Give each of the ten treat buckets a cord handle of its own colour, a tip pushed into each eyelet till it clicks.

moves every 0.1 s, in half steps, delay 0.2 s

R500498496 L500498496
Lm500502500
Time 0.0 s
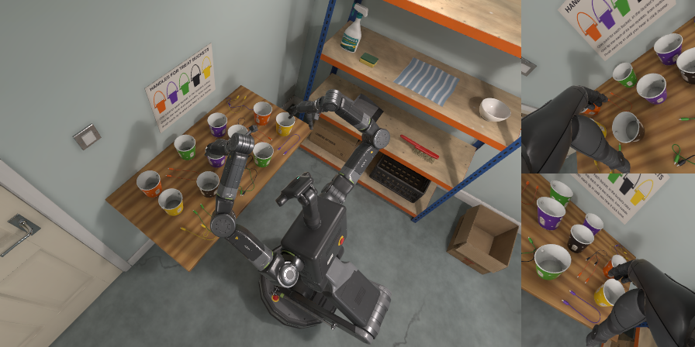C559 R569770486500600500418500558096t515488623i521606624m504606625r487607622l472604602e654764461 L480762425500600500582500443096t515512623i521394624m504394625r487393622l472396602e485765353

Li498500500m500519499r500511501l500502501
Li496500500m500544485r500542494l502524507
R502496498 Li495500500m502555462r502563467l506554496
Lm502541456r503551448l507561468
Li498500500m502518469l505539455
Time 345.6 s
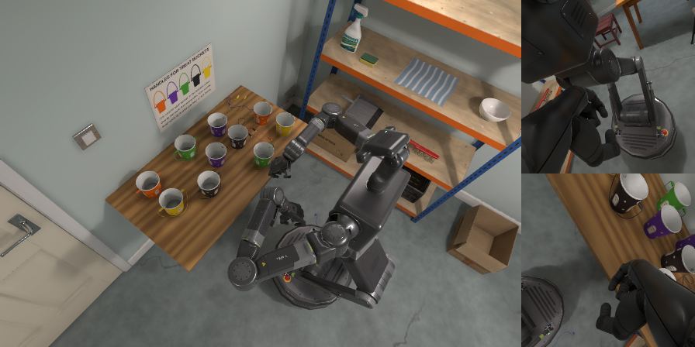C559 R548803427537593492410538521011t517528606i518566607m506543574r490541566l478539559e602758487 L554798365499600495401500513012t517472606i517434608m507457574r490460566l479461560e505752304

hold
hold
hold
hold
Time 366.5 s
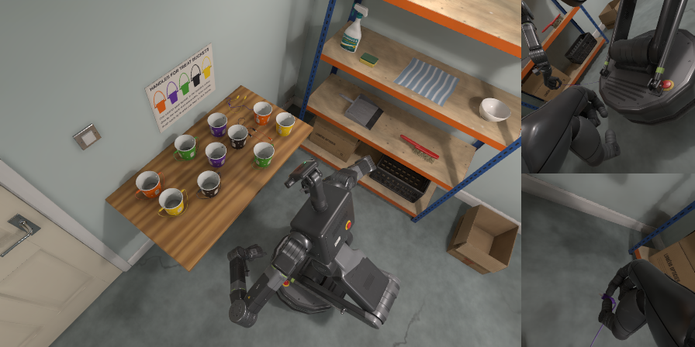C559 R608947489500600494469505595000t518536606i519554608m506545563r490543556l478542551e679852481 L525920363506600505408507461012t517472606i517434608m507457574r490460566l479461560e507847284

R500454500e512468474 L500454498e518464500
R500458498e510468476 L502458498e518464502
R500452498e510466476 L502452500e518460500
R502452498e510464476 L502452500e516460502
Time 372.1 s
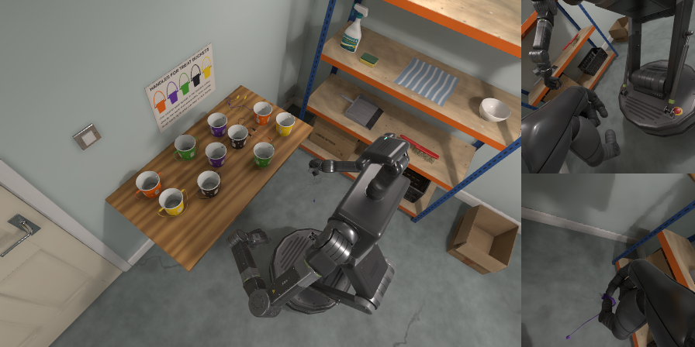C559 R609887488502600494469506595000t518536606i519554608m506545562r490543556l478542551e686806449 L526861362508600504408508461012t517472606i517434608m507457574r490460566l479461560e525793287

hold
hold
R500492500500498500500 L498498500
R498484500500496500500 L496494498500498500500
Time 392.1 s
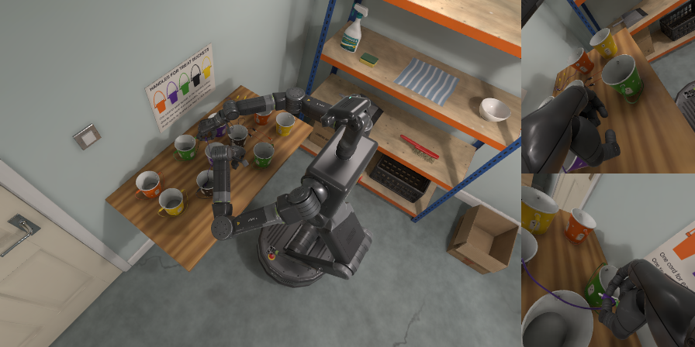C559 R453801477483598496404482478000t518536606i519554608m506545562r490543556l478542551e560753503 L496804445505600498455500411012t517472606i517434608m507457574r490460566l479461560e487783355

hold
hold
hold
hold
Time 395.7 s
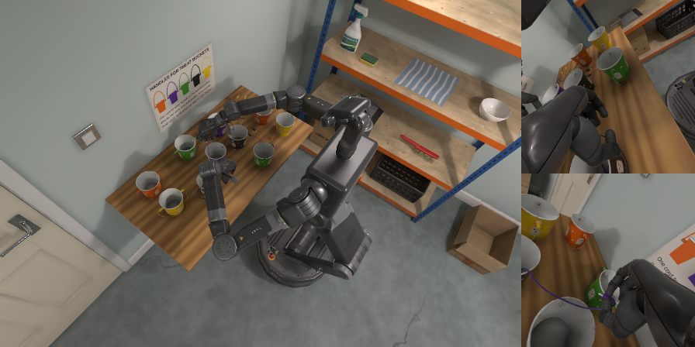C559 R454796473481598497404480480000t518536606i519554608m506545562r490543556l478542551e561749505 L484799418505600498455500411012t517472606i517434608m507457574r490460566l479461560e491774330

R511452460498506504500 L455492415
R513452456498506504500 L459494425
R513450452500506506500e492468492 L465496437
R513452452500506506500e492468490 L469498447
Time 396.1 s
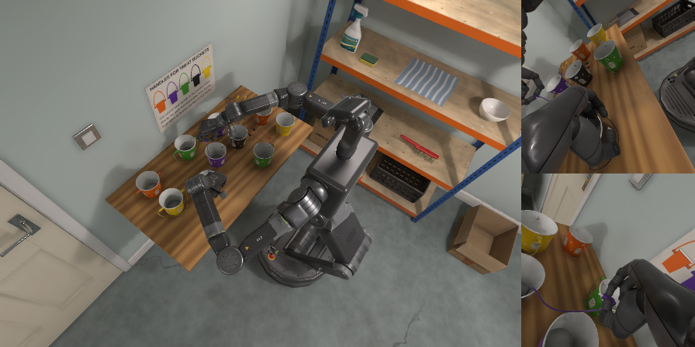C559 R455789466478598497404478484000t518536606i519554608m506545562r490543556l478542551e561746505 L476798403505600498455500411012t517472606i517434608m507457574r490460566l479461560e495768320

R511452452500506504500e494470488 L475498458
R511454452498504504500e492474486 L481498466
R511456452498504504500 L488498478
R513458452500504504500 L494496488
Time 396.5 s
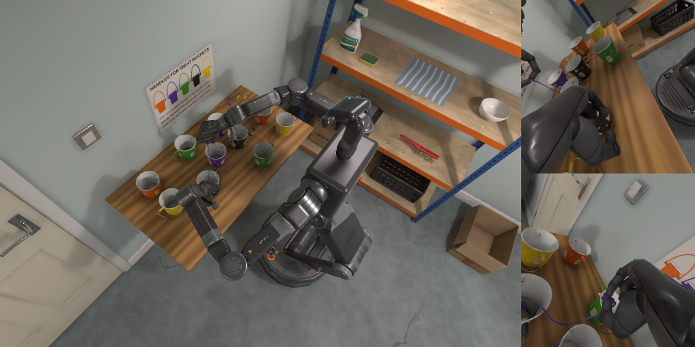C559 R457780456475597497404475488000t518536606i519554608m506545562r490543556l478542551e560740504 L469798393505600498455500411012t517472606i517434608m507457574r490460566l479461560e497762313

R513460452500504504500 L500496496
R513460452500504504500
R511458454500504504500
R511458456500504502500
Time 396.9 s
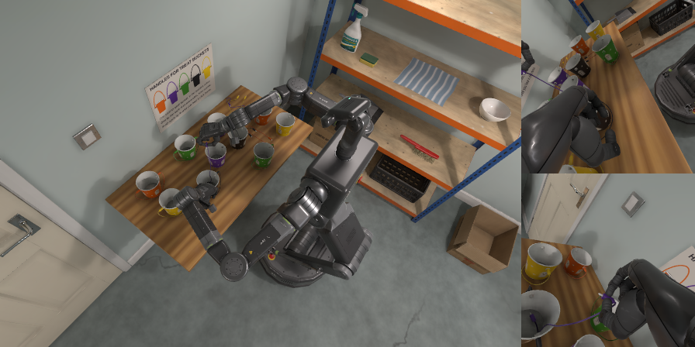C559 R459771446472596498405472491000t518536606i519554608m506545562r490543556l478542551e557734500 L468798390505600498455500411012t517472606i517434608m507457574r490460566l479461560e498761312

R509460458498504502500
R509460462
R509460464500502502500
R509460468
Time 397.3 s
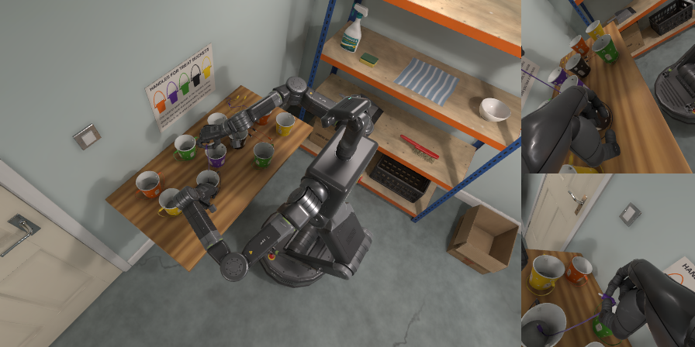C559 R460764438470595498405470494000t518536606i519554608m506545562r490543556l478542551e556731496 L468798390505600498455500411012t517472606i517434608m507457574r490460566l479461560e498761312

R508462472500502502500e494470476
R506460478
R506458484e498462478
R506460486e502458480
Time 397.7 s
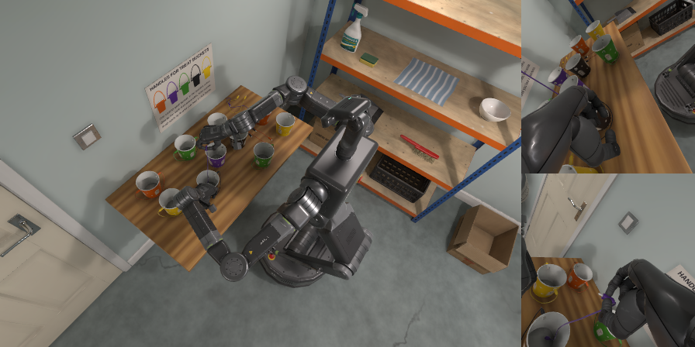C559 R461757432469595498405469495000t518536606i519554608m506545562r490543556l478542551e554727492 L468798390505600498455500411012t517472606i517434608m507457574r490460566l479461560e498761312

R506460490e504458482
R504460492
R504460494
R504458496
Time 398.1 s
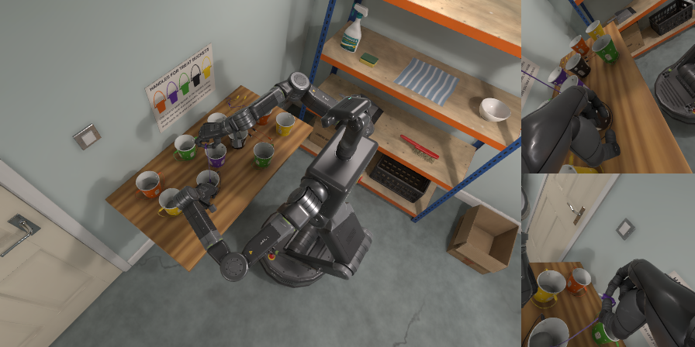C559 R461749429469595498405469495000t518536606i519554608m506545562r490543556l478542551e555719489 L468798390505600498455500411012t517472606i517434608m507457574r490460566l479461560e498761312

R504460500e506472488
R504458500e510460484
R504458500e508466484
R504458500e504478486
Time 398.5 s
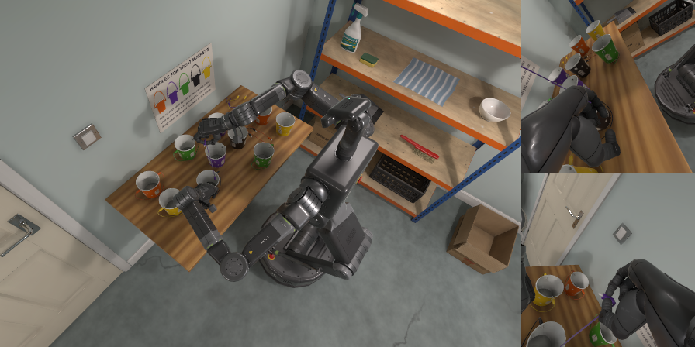C559 R461742428469595498405469495000t518536606i519554608m506545562r490543556l478542551e555714487 L468798390505600498455500411012t517472606i517434608m507457574r490460566l479461560e498761312

R504462500e502484488
R502466502e502486488
R502468502e504484488
R504472502e506480488
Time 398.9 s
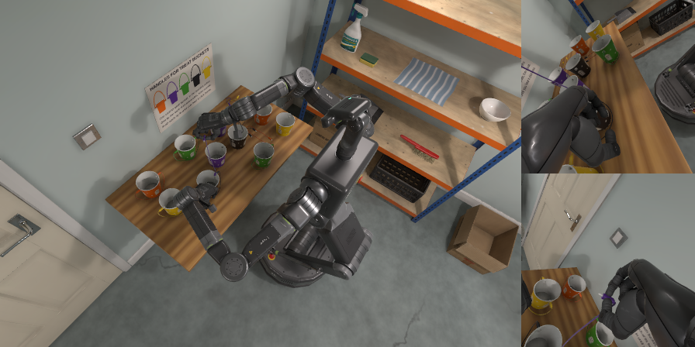C559 R462734428469595498405469495000t518536606i519554608m506545562r490543556l478542551e557709485 L468798390505600498455500411012t517472606i517434608m507457574r490460566l479461560e498761312

R504476500e508478488
R504482500e506482488
R502486502e502488490
R502490502
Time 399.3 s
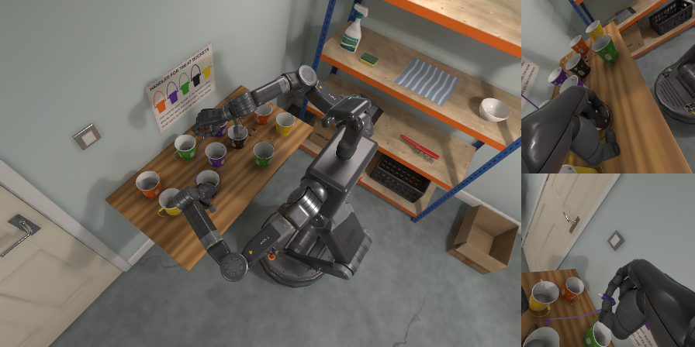C559 R462729428469595498405469495000t518536606i519554608m506545562r490543556l478542551e559704483 L468798390505600498455500411012t517472606i517434608m507457574r490460566l479461560e498761312

hold
hold
hold
hold
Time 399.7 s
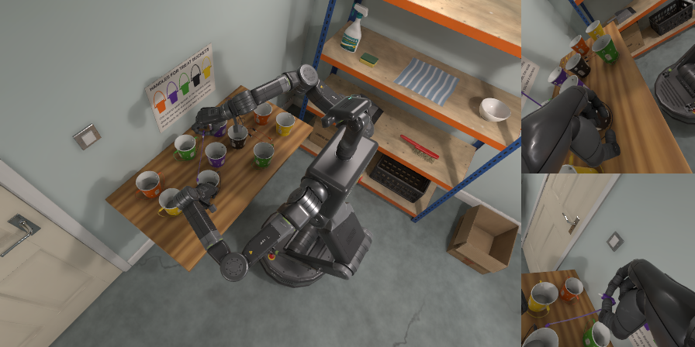C559 R461728428469595498405469495000t518536606i519554608m506545562r490543556l478542551e559703482 L468798390505600498455500411012t517472606i517434608m507457574r490460566l479461560e498761312

hold
hold
hold
hold
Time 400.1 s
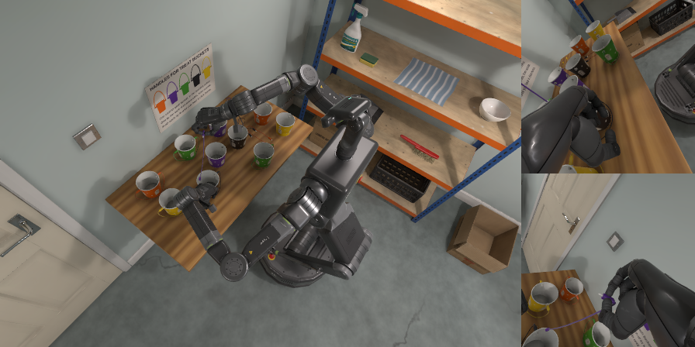C559 R461728428469595498405469495000t518536606i519554608m506545562r490543556l478542551e559703482 L468798390505600498455500411012t517472606i517434608m507457574r490460566l479461560e498761312

hold
hold
hold
hold
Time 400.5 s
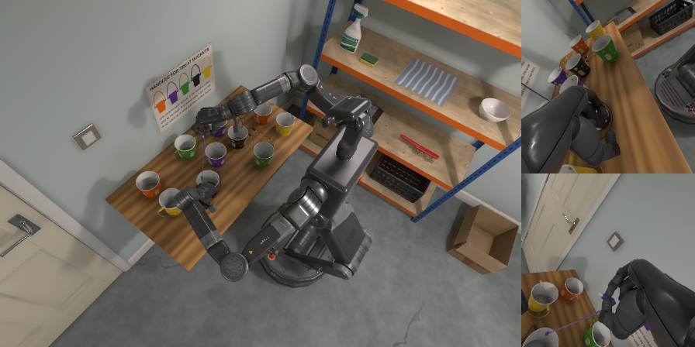C559 R461728428469595498405469495000t518536606i519554608m506545562r490543556l478542551e559703482 L468798390505600498455500411012t517472606i517434608m507457574r490460566l479461560e498761312

hold
hold
hold
hold
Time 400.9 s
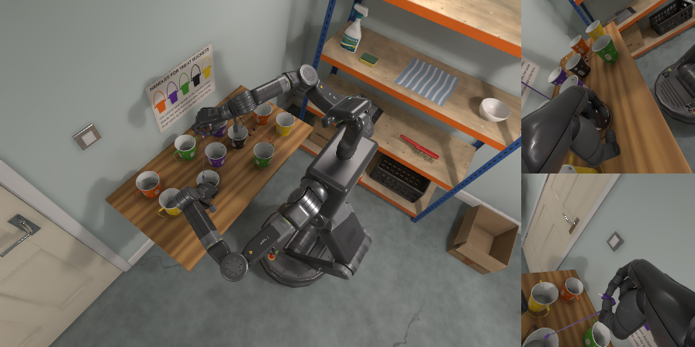C559 R461728428469595498405469495000t518536606i519554608m506545562r490543556l478542551e559703482 L468798390505600498455500411012t517472606i517434608m507457574r490460566l479461560e498761312

hold
hold
hold
hold
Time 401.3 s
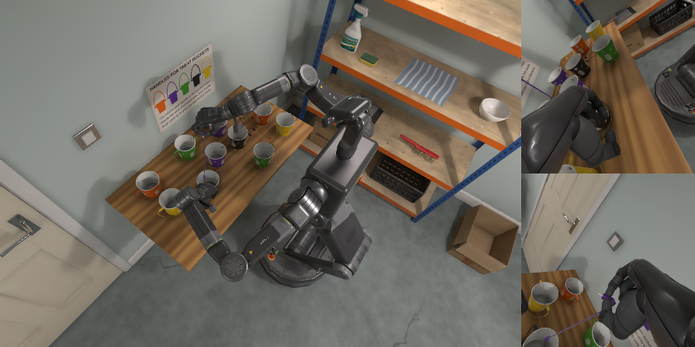C559 R461728428469595498405469495000t518536606i519554608m506545562r490543556l478542551e559703482 L468798390505600498455500411012t517472606i517434608m507457574r490460566l479461560e498761312

hold
hold
Rt502512495
hold
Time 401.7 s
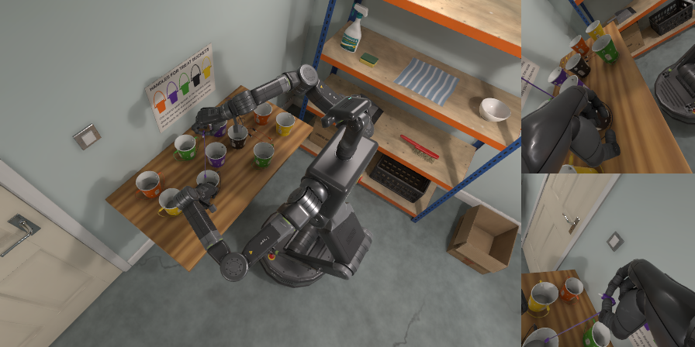C559 R461728428469595498405469495000t518536606i519554608m506545562r490543556l478542551e559703482 L468798390505600498455500411012t517472606i517434608m507457574r490460566l479461560e498761312

R506496502
R510496502500502500500
R514498504500504500500
R518498506500506500500
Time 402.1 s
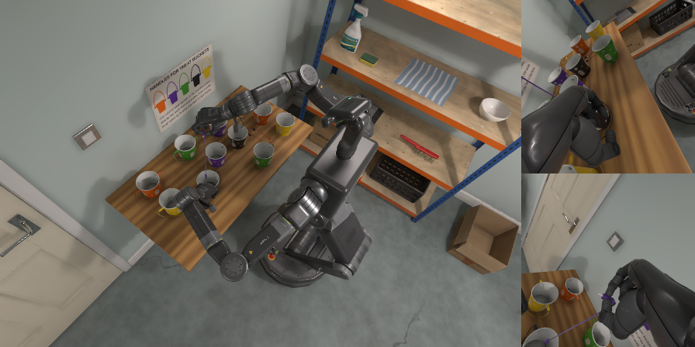C559 R462728428469595498405469495000t518536606i519554608m506545562r490543556l478542551e559703483 L468798390505600498455500411012t517472606i517434608m507457574r490460566l479461560e498761312

R524498508500506500500
R530498509500508500500
R536500509500508500500
R538498509500510500500
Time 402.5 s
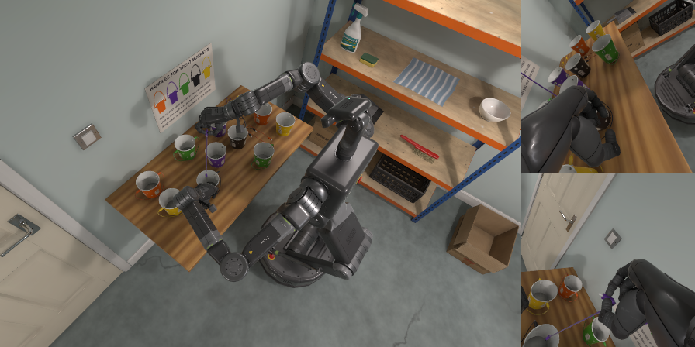C559 R465728429469595499405469499000t518536606i519554608m506545562r490543556l478542551e560702484 L468798390505600498455500411012t517472606i517434608m507457574r490460566l479461560e498761312

R544500511500512500500
R548500513500514500500
R554500515500516500500
R558500515500518500500e528474510
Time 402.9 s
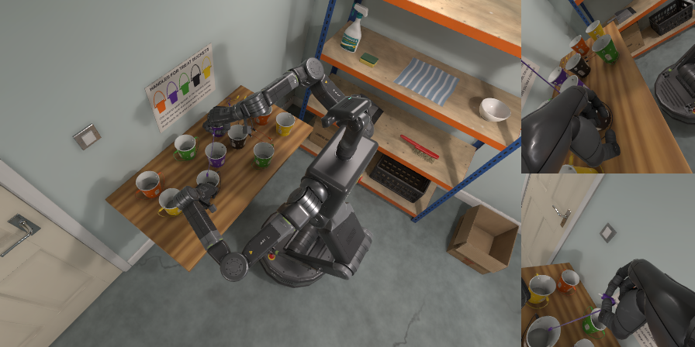C559 R472728431469595502405469506000t518536606i519554608m506545562r490543556l478542551e564699488 L468798390505600498455500411012t517472606i517434608m507457574r490460566l479461560e498761312

R560504515500516500500e528474510
R558508513500514498500
R556510513500514498500
R554512511500512498500
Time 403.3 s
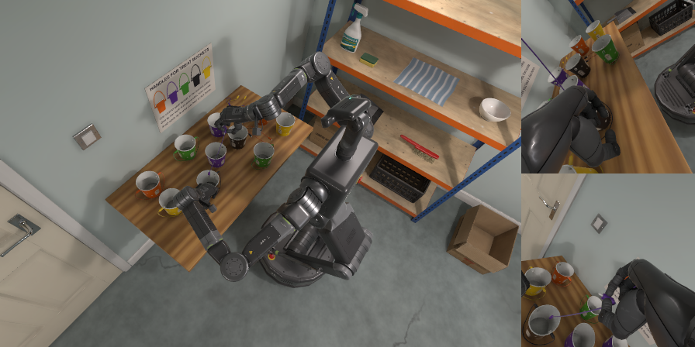C559 R483729434469595505407468516000t518536606i519554608m506545562r490543556l478542551e570694491 L468798390505600498455500411012t517472606i517434608m507457574r490460566l479461560e498761312

R552514509502510500500
R550518507502508500500
R548524505500508498500
R544526503500506498500
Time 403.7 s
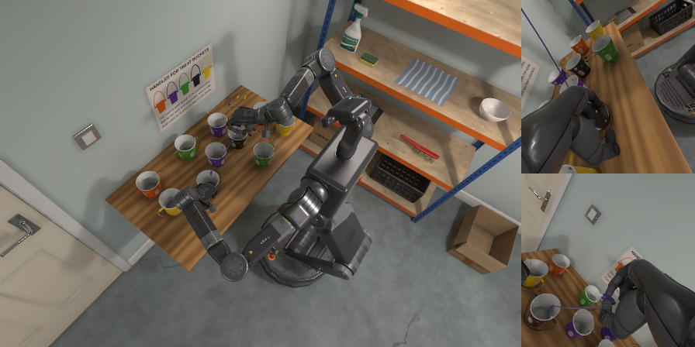C559 R495733436469595508408468524000t518536606i519554608m506545562r490543556l478542551e575691494 L468798390505600498455500411012t517472606i517434608m507457574r490460566l479461560e498761312

R538530501500504498500e508494502
R532532501500504500500
R528534500
R526538500
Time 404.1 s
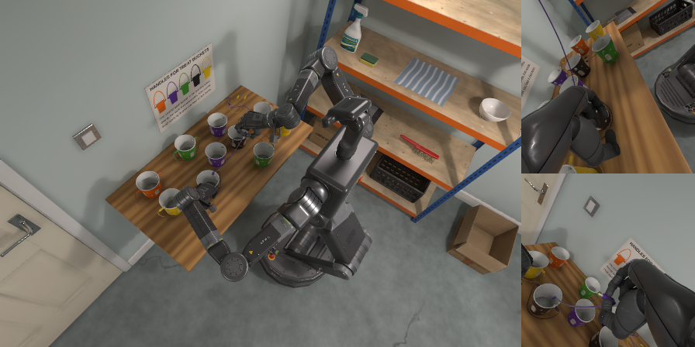C559 R502738437470595509409469527000t518536606i519554608m506545562r490543556l478542551e577691496 L468798390505600498455500411012t517472606i517434608m507457574r490460566l479461560e498761312

R522540500
R518538500
R514534500
R512534500
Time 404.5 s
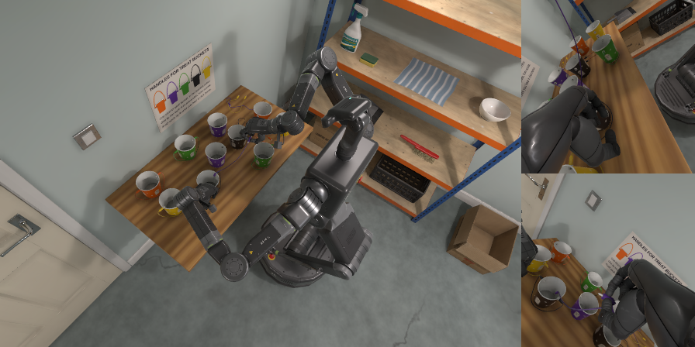C559 R506747436470595509409469528000t518536606i519554608m506545562r490543556l478542551e576693496 L468798390505600498455500411012t517472606i517434608m507457574r490460566l479461560e498761312

R508534500
R504532500
R504528502e490508496
R504526502e490506494
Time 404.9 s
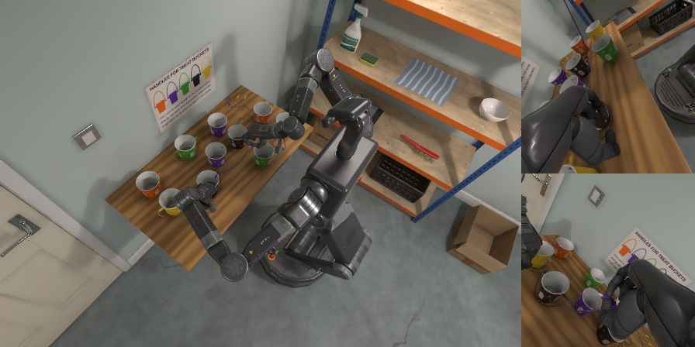C559 R508753436470595509409469528000t518536606i519554608m506545562r490543556l478542551e573695496 L468798390505600498455500411012t517472606i517434608m507457574r490460566l479461560e498761312

R502524502e490506496
R502522500
R502518502
R502514502
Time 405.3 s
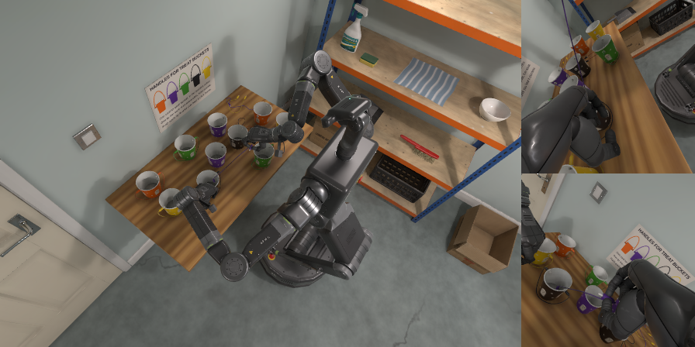C559 R508758436470595509409469528000t518536606i519554608m506545562r490543556l478542551e572696496 L468798390505600498455500411012t517472606i517434608m507457574r490460566l479461560e498761312

R502510502
R502508500
R502506500
R502506502
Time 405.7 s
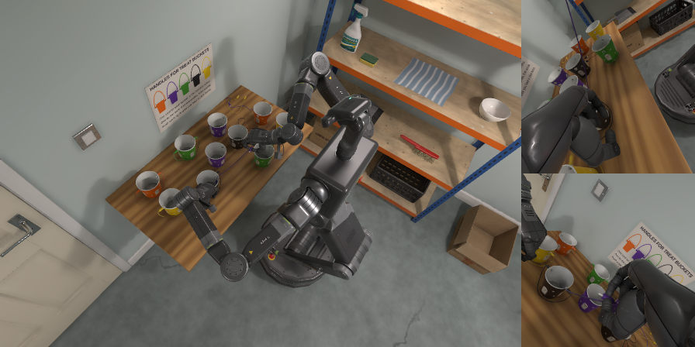C559 R508761436470595509409469528000t518536606i519554608m506545562r490543556l478542551e571698496 L468798390505600498455500411012t517472606i517434608m507457574r490460566l479461560e498761312

R502504502
R502502502
hold
hold
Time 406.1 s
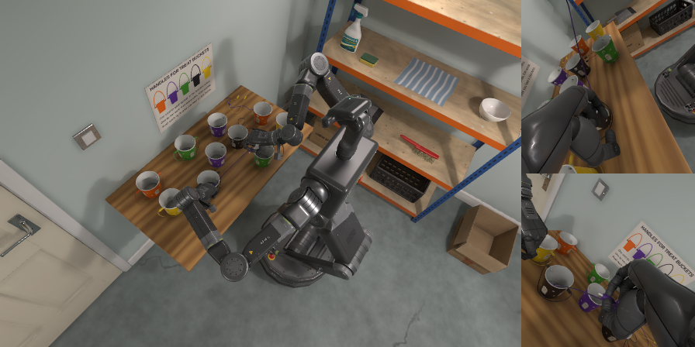C559 R508763436470595509409469528000t518536606i519554608m506545562r490543556l478542551e570698496 L468798390505600498455500411012t517472606i517434608m507457574r490460566l479461560e498761312

hold
hold
hold
hold
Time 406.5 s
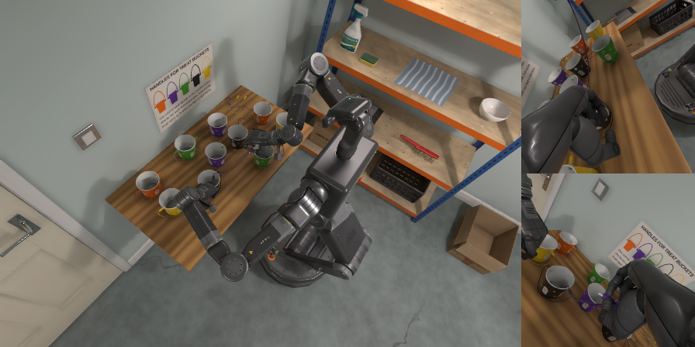C559 R508763436470595509409469528000t518536606i519554608m506545562r490543556l478542551e570699496 L468798390505600498455500411012t517472606i517434608m507457574r490460566l479461560e498761312

hold
hold
hold
hold
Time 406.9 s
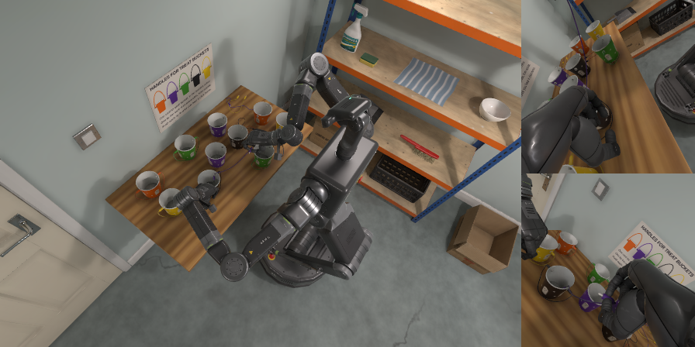C559 R508763436470595509409469528000t518536606i519554608m506545562r490543556l478542551e570699496 L468798390505600498455500411012t517472606i517434608m507457574r490460566l479461560e498761312

hold
hold
hold
hold
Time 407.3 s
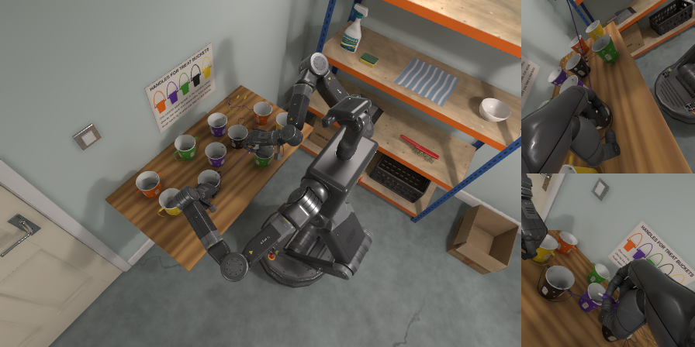C559 R508763436470595509409469528000t518536606i519554608m506545562r490543556l478542551e570699496 L468798390505600498455500411012t517472606i517434608m507457574r490460566l479461560e498761312

hold
hold
hold
hold
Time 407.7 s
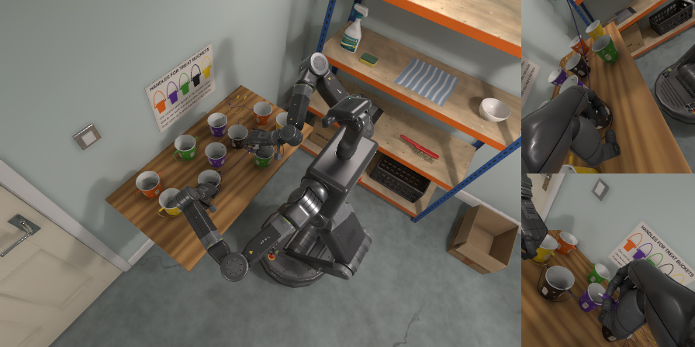C559 R508763436470595509409469528000t518536606i519554608m506545562r490543556l478542551e570699496 L468798390505600498455500411012t517472606i517434608m507457574r490460566l479461560e498761312

hold
hold
hold
hold
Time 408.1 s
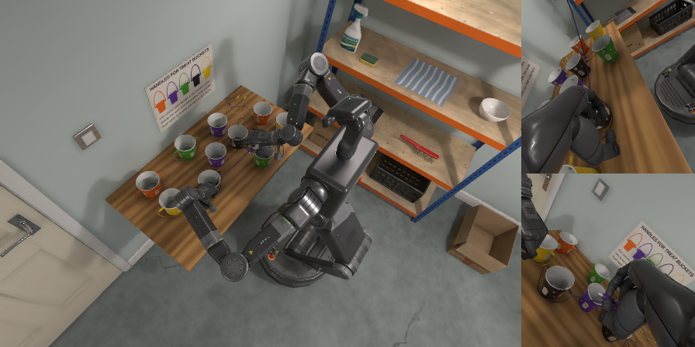C559 R508763436470595509409469528000t518536606i519554608m506545562r490543556l478542551e570699496 L468798390505600498455500411012t517472606i517434608m507457574r490460566l479461560e498761312

hold
hold
hold
hold
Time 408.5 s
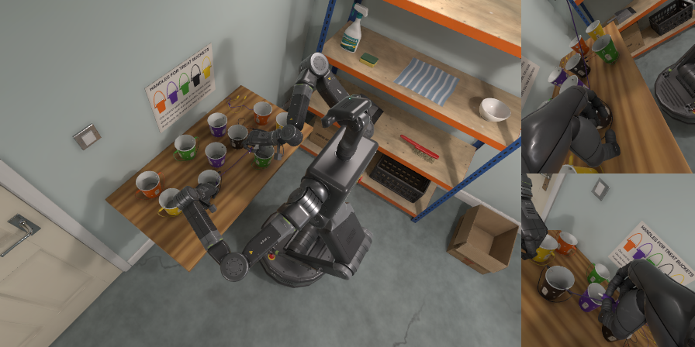C559 R508763436470595509409469528000t518536606i519554608m506545562r490543556l478542551e570699496 L468798390505600498455500411012t517472606i517434608m507457574r490460566l479461560e498761312

hold
hold
hold
hold
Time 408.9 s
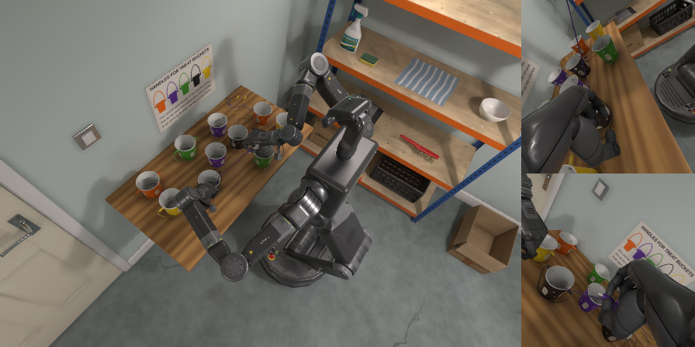C559 R508763436470595509409469528000t518536606i519554608m506545562r490543556l478542551e570699496 L468798390505600498455500411012t517472606i517434608m507457574r490460566l479461560e498761312

hold
hold
hold
hold
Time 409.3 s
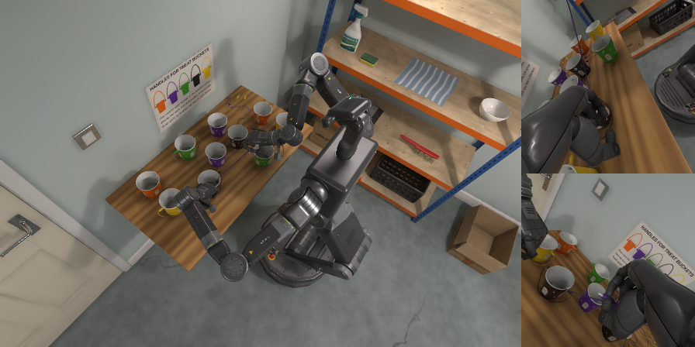C559 R508763436470595509409469528000t518536606i519554608m506545562r490543556l478542551e570699496 L468798390505600498455500411012t517472606i517434608m507457574r490460566l479461560e498761312

hold
hold
hold
hold
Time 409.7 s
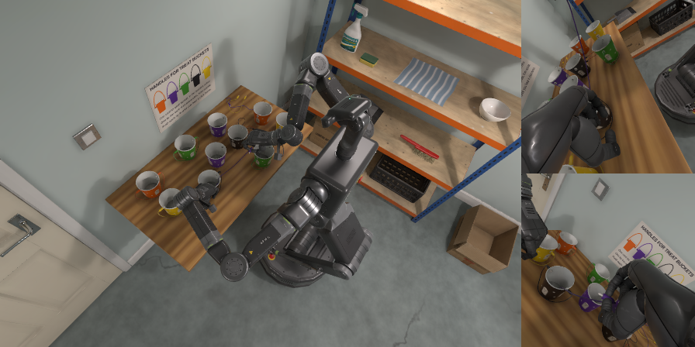C559 R508763436470595509409469528000t518536606i519554608m506545562r490543556l478542551e570699496 L468798390505600498455500411012t517472606i517434608m507457574r490460566l479461560e498761312

hold
hold
hold
hold
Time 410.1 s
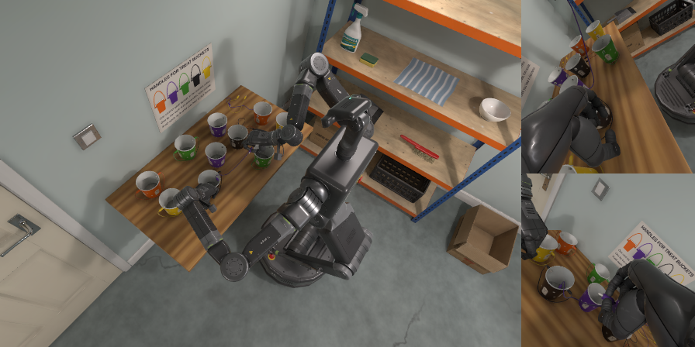C559 R508763436470595509409469528000t518536606i519554608m506545562r490543556l478542551e570699496 L468798390505600498455500411012t517472606i517434608m507457574r490460566l479461560e498761312

hold
hold
hold
hold
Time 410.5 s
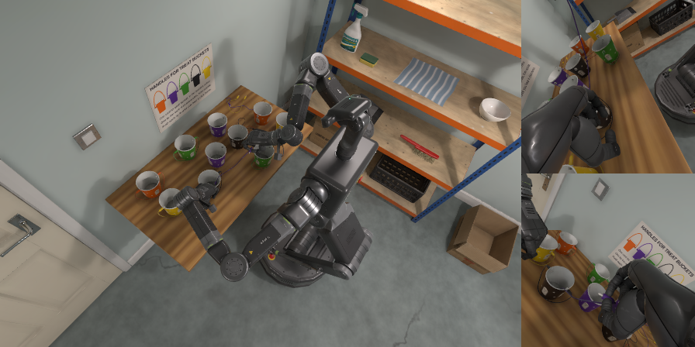C559 R508763436470595509409469528000t518536606i519554608m506545562r490543556l478542551e570699496 L468798390505600498455500411012t517472606i517434608m507457574r490460566l479461560e498761312

hold
hold
hold
hold
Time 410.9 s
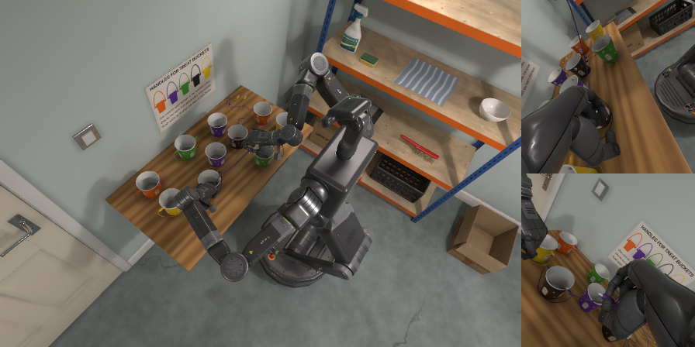C559 R508763436470595509409469528000t518536606i519554608m506545562r490543556l478542551e570699496 L468798390505600498455500411012t517472606i517434608m507457574r490460566l479461560e498761312

hold
hold
hold
hold
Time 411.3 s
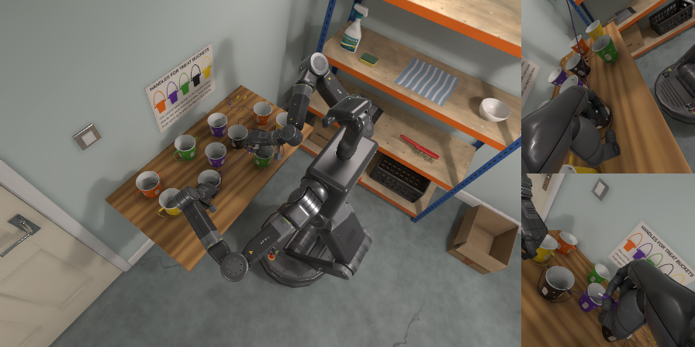C559 R508763436470595509409469528000t518536606i519554608m506545562r490543556l478542551e570699496 L468798390505600498455500411012t517472606i517434608m507457574r490460566l479461560e498761312

hold
hold
hold
hold
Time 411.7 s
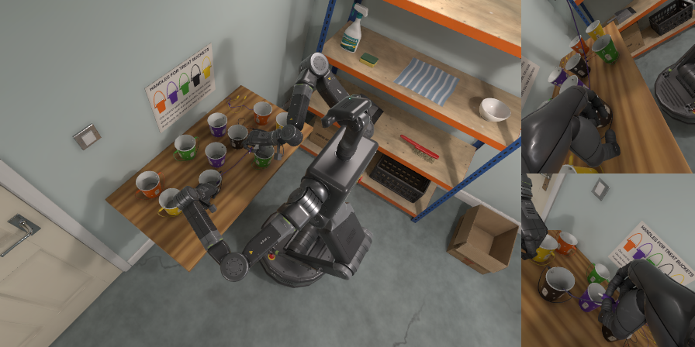C559 R508763436470595509409469528000t518536606i519554608m506545562r490543556l478542551e570699496 L468798390505600498455500411012t517472606i517434608m507457574r490460566l479461560e498761312

hold
hold
hold
hold
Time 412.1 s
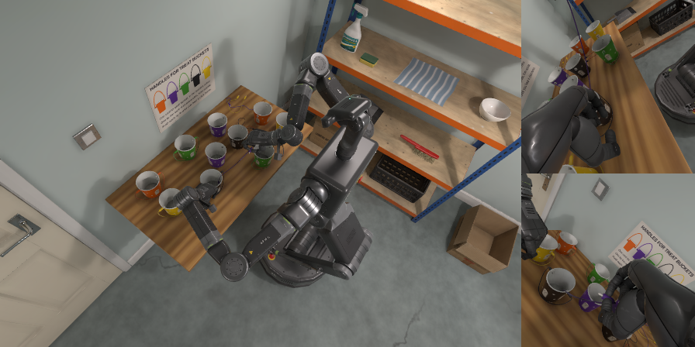C559 R508763436470595509409469528000t518536606i519554608m506545562r490543556l478542551e570699496 L468798390505600498455500411012t517472606i517434608m507457574r490460566l479461560e498761312

hold
hold
hold
hold
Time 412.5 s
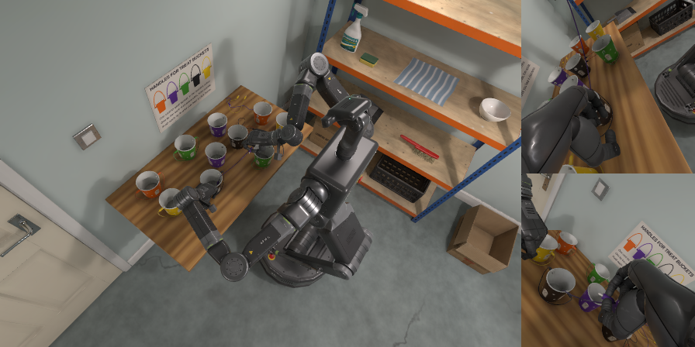C559 R508763436470595509409469528000t518536606i519554608m506545562r490543556l478542551e570699496 L468798390505600498455500411012t517472606i517434608m507457574r490460566l479461560e498761312

hold
hold
hold
hold
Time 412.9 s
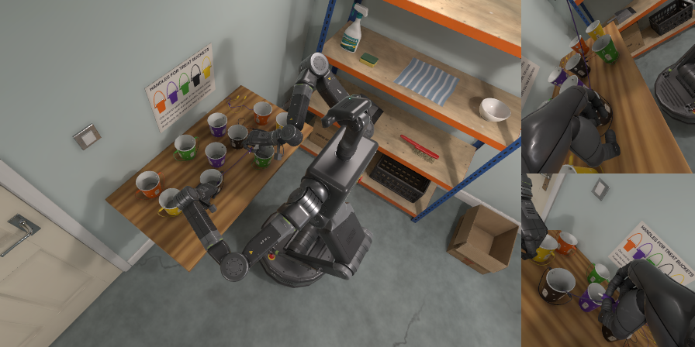C559 R508763436470595509409469528000t518536606i519554608m506545562r490543556l478542551e570699496 L468798390505600498455500411012t517472606i517434608m507457574r490460566l479461560e498761312

hold
hold
hold
R500498500500498500500
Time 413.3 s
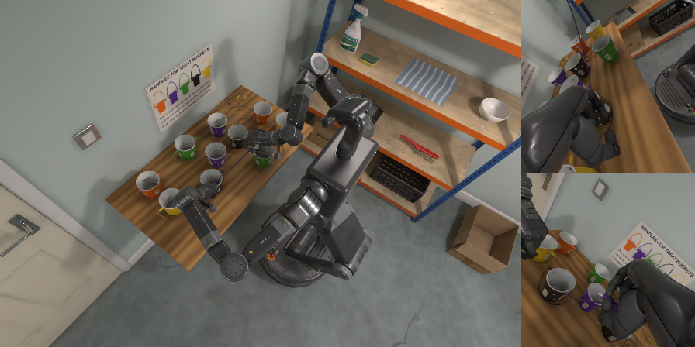C559 R508763436470595509409469528000t518536606i519554608m506545562r490543556l478542551e570699496 L468798390505600498455500411012t517472606i517434608m507457574r490460566l479461560e498761312

R498494500
R494492500500496500500
R492490498500494500500
R488488498500492500500
